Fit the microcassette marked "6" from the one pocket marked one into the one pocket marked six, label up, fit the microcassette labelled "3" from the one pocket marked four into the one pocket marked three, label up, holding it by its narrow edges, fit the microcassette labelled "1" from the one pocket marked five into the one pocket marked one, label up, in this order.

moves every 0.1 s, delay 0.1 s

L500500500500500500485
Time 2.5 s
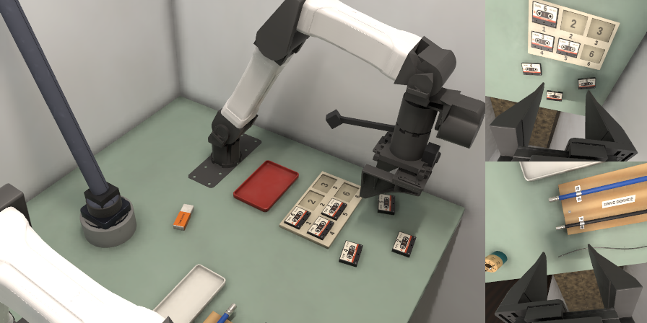C540 R479660302497600502557500582075 L564662424498600501557501582075

L497501500
L493502500500500499500
L485505500
L476507498500501498500
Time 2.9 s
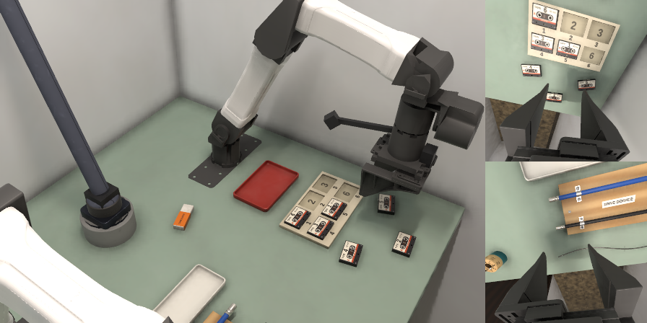C540 R480660302497600502557500582075 L562663425498600501557500582060

L468512497
L463516498500501498500
L460520500
L459523501500500498500
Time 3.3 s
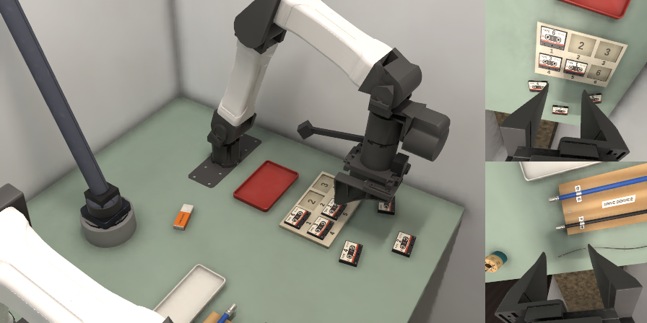C540 R480660302497600502557500582075 L550668424499600501558499582060

L461524502500501498500
L465523502
L472519501
L479514501500500499500
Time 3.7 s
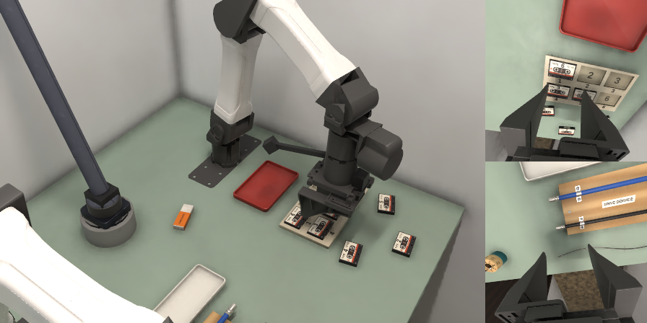C540 R480660302497600502557500582075 L536677424501600501559499581060

L488508501
L494504500
L498501500
hold
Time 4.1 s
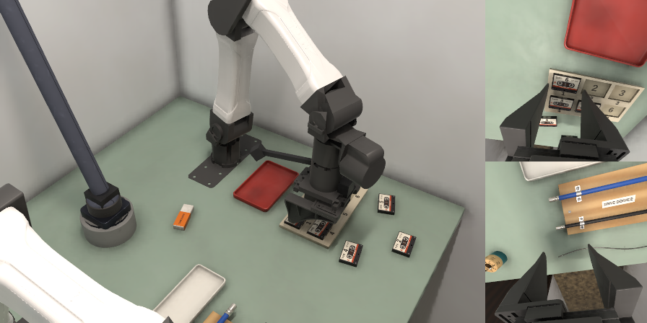C540 R480660302497600502557500582075 L532680424501600501559499581060

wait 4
L499504501
L499508501501500499500
L499510501
L499510500
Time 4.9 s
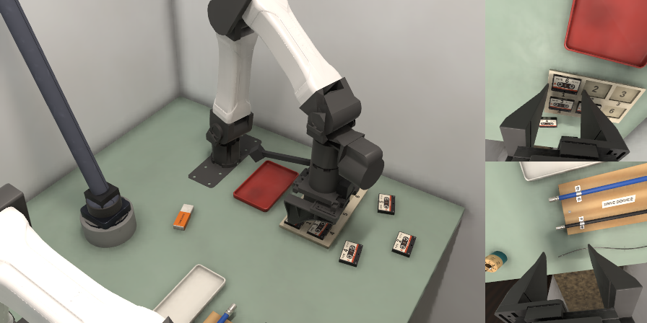C540 R480660302497600502557500582075 L531681424502600501559498581060

L499509500
L499507501
hold
hold
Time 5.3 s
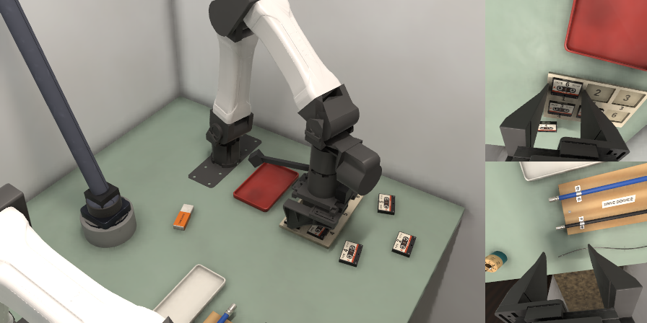C540 R480660302497600502557500582075 L531684424502600501559498581060

hold
L499502501501500500486
hold
hold
hold
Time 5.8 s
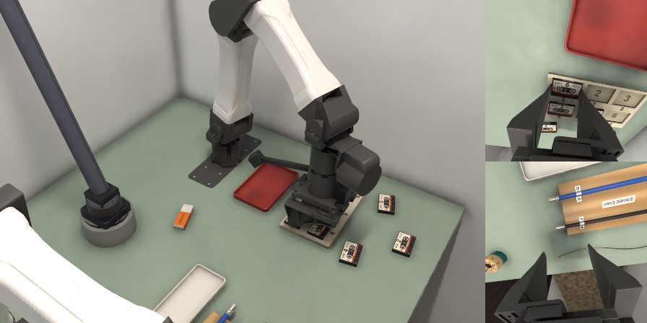C540 R480660302497600502557500582075 L531684424502600501559498581049

L500500501
L500497501501500500496
L499493500
L500490499500501499500
L504488501499500499500
L509487504
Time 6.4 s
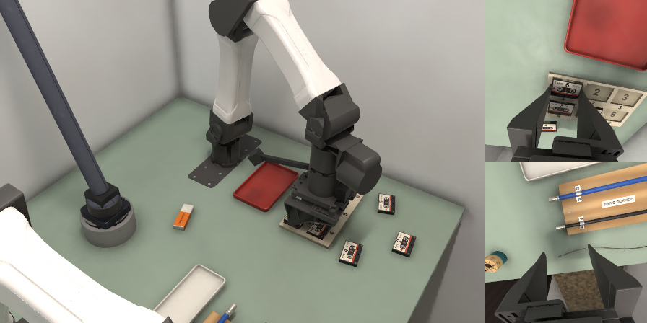C540 R480660302497600502557500582075 L531682424501600502559498581049

L518487510498499499500
L527489517497499499500
L535491523496500498500
L540494527496500498500
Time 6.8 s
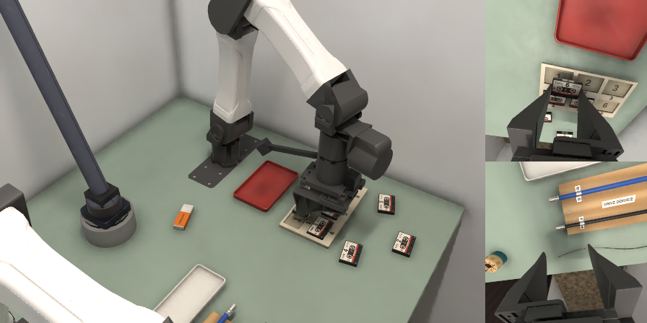C540 R480660302497600502557500582075 L537678428502600500558499582049

L541497528496500498500
L540499526496500499500
L534503521497500499500
L525506516498500499500
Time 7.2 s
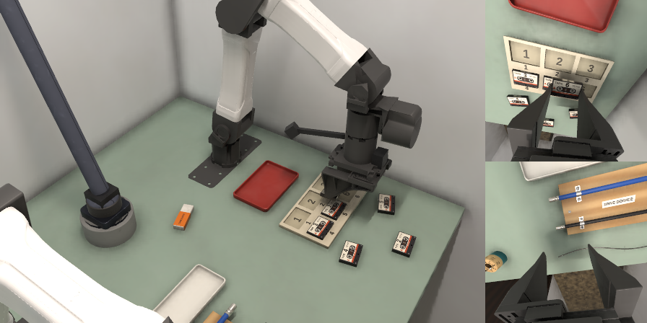C540 R480660302497600502557500582075 L552677438504600495558501581049

L514507510
L506507505499500500500
L502506502499500501500
hold
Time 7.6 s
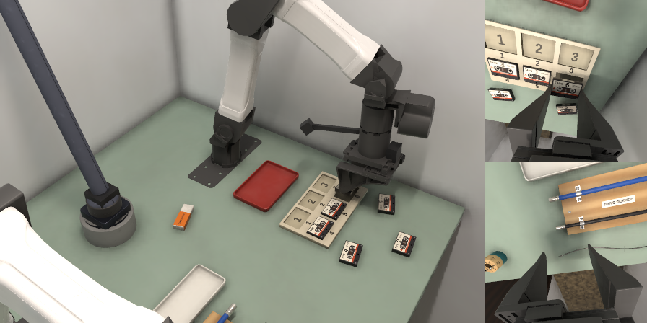C540 R479660302497600502557500582075 L558679442505600493558502581049

hold
hold
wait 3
L499505500501501500500
L498508499501501499500
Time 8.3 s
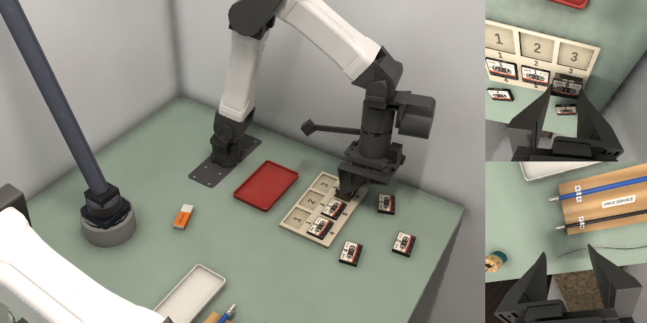C540 R479660302497600502557500582075 L558680442505600493558503581049

L499510500
L499509500
L500505502
L499502504501500499500
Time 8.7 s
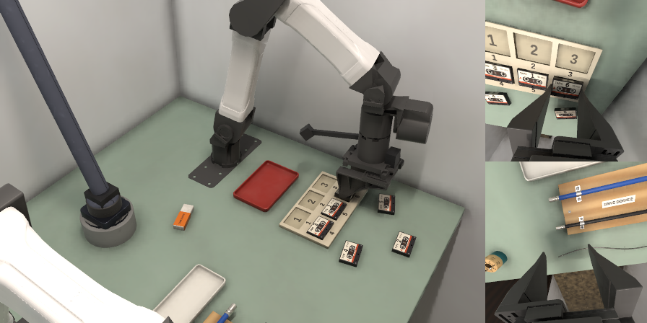C540 R479660302497600502557500582075 L558683443506600493558502581049

L498502503503500501500
L498503501506500503500
L500503500507500503500
L500502499507500503500
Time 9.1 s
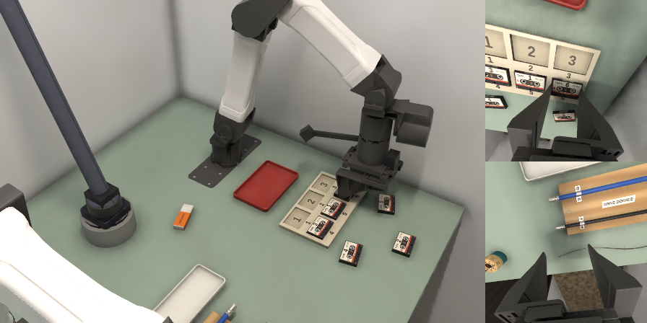C540 R480660302497600502557500582075 L558684443504600498558499581049

L500502499
hold
hold
L500501499501500500510
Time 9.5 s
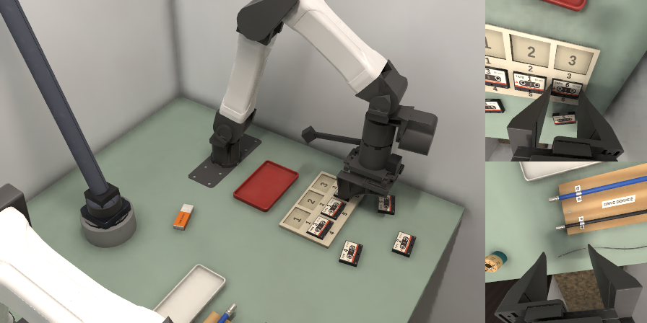C540 R479660302497600502557500582075 L558684443502600502558497581049

L501501499501500500508
hold
hold
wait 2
L500496499
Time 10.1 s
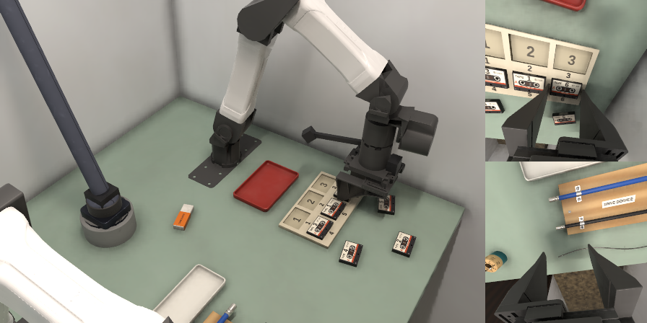C540 R480660302497600502557500582075 L558684443502600503558496581057

L498491499
L496487495
L494485488499500499500
L489485478
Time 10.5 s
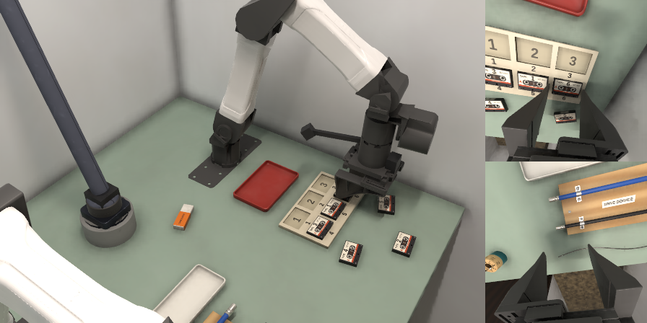C540 R479660302497600502557500582075 L556681442501600503558496581057

L484487470
L479492462
L476496459499500500500
L477499460
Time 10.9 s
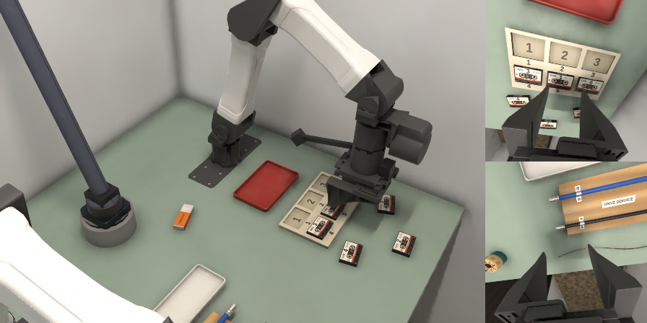C540 R480660302497600502557500582075 L550677431502600502559497581057

L480503464
L484507473
L486509483
L492508491
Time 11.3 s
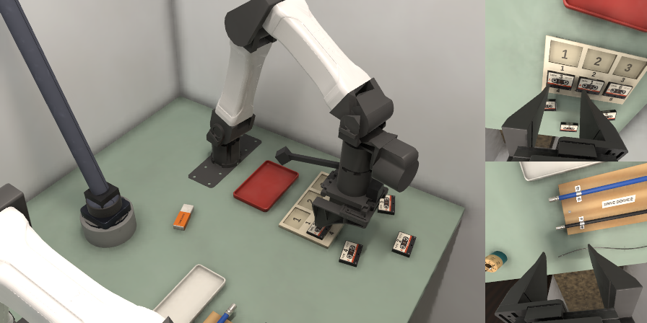C540 R480660302497600502557500582075 L543679419502600502558497581057

L496507496
L498506499
hold
hold
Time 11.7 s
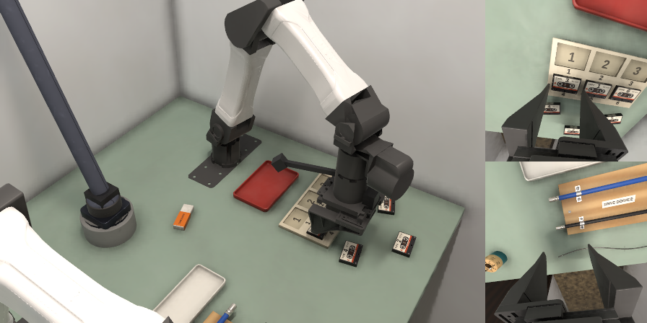C540 R480660302497600502557500582075 L542681417503600501558497581057

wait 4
L499504501500500501500
L499507502
L499509501
L499509501500500501500
L500508501
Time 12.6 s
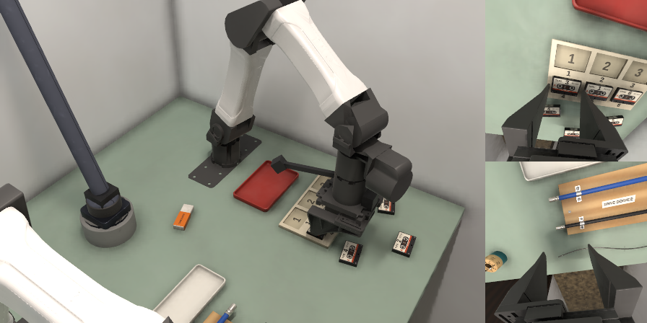C540 R479660302497600502557500582075 L542682418502600501558498581057

L500506501
hold
hold
hold
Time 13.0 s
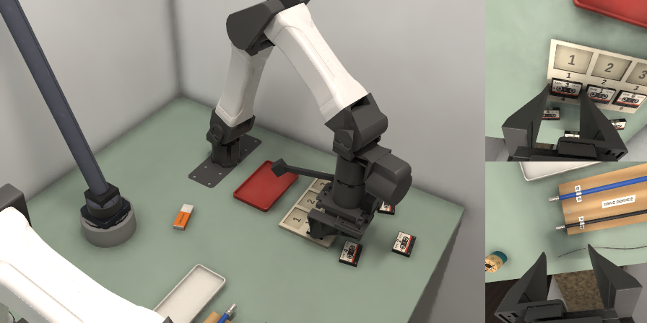C540 R480660302497600502557500582075 L542684418502600501558498581057

L500502501500500501489
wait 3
L500500501500500500496
L500496501
L501493501
L501489500
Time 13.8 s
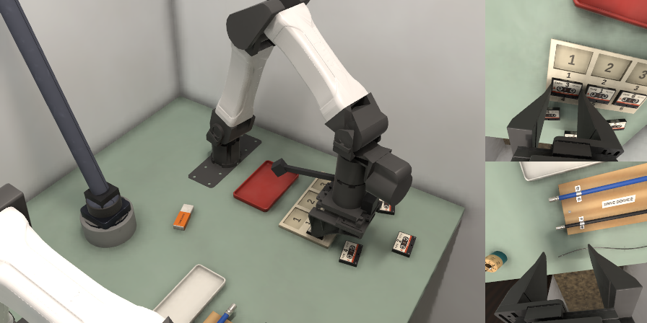C540 R480660302497600502557500582075 L541684418502600501558498581049

L501488503
L502488509
L504488518498500499500
L505490530497500498500
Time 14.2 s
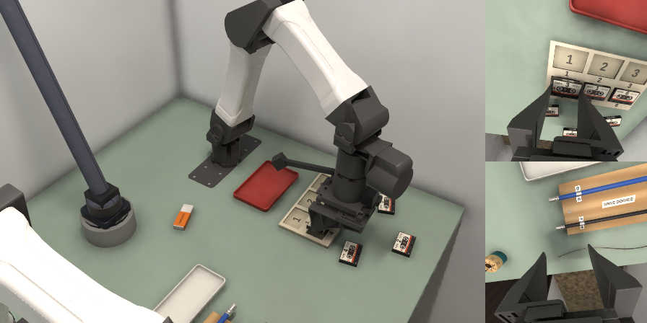C540 R480660302497600502557500582075 L542680419501600501558498581049

L506493541497500498500
L506495548497501499500
L506498548496501499500
L505500546496500499500
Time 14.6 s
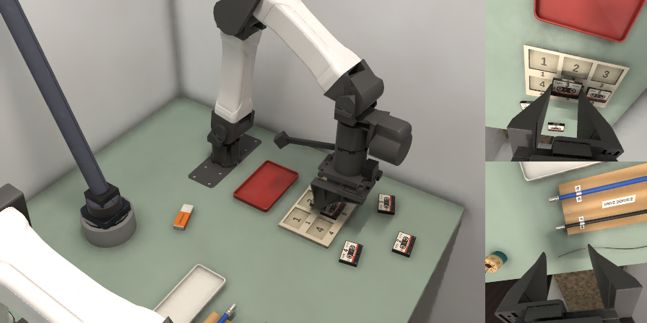C540 R480660302497600502557500582075 L544677433504600498558500581049

L504503538497500499500
L503506528498500499500
L502508518
L501508509499500500500
